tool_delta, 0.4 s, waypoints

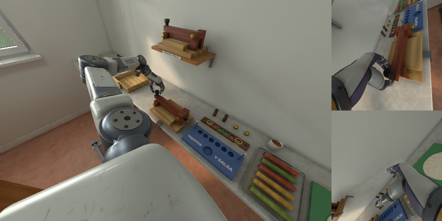R 493 266 -12, -21 9 97, 95 27 18, 96, tips 15 -12 123, 21 106 124, 4 106 125, -13 107 122, -28 104 102. L -65 485 660, 1 100 -4, -99 2 16, 39, tips 15 -20 124, 24 -74 126, 6 -74 126, -10 -42 57, -22 -41 52. Base. Head 63 46. Camera 634, 0 72 69, 100 0 0

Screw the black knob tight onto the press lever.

R500500499 L502501499503498411505t500502500i500498500m501497500r500501505l501503505 B500500500 E499500
